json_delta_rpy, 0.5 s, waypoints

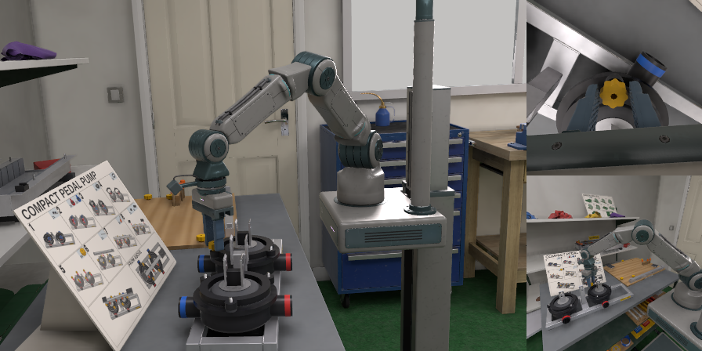R 497 432 976, 1 0 -100, 51 -86 0, 33. Base. Camera 434 1627 1399, -5 -97 -22, -100 6 -4

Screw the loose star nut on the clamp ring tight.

{"arm": {"position": {"x": 0.0, "y": 0.3, "z": 0.6}, "rotation": {"roll": -0.5, "pitch": 0.2, "yaw": 68.6}}}
